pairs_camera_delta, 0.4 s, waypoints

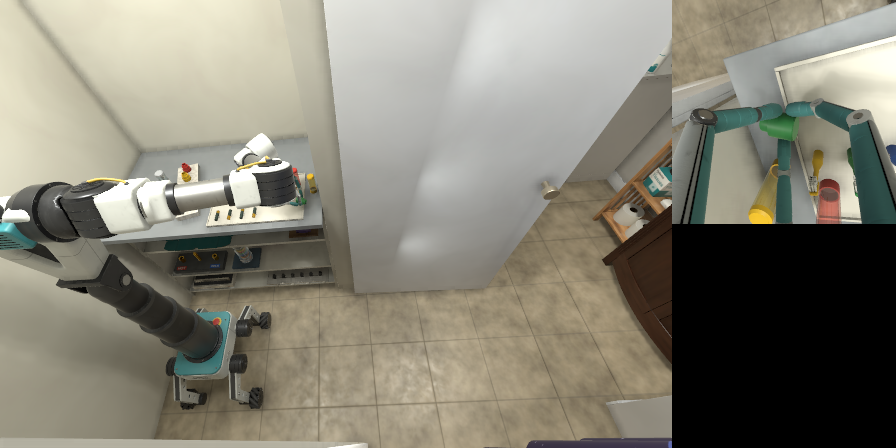R -156 -89 1247, 35 60 72, -66 -39 64, 21, tips 0 -9 200, 8 4 199, -28 16 200. Base. Camera 998, -9 -58 -81

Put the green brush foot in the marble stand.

position x=-80 y=+7 z=-1 rotation rx=+1.3 ry=+9.6 rz=+13.5 grip=-15 thumb thumb_x=+0 thumb_y=+1 thumb_z=+0 index index_x=-3 index_y=+2 index_z=-1 middle middle_x=+8 middle_y=-5 middle_z=-2 | base forward=+0 left=+0 turn_left=+0.0
